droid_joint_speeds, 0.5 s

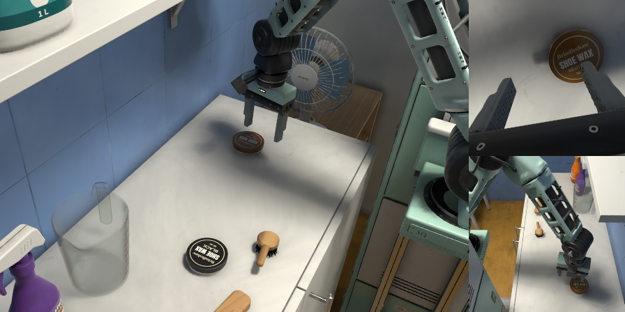R joints 85 30 -22 116 21 38 -108, 130 -555 77, 3 -1 -100, -22 -98 0, 76. Torso joints 652. Camera 1009 -213 725, -71 -33 -61, -46 88 6

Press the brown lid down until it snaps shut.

[-0.05, -0.19, -0.04, 0.23, -0.06, -0.06, 0.03, 0.09, 0.000]
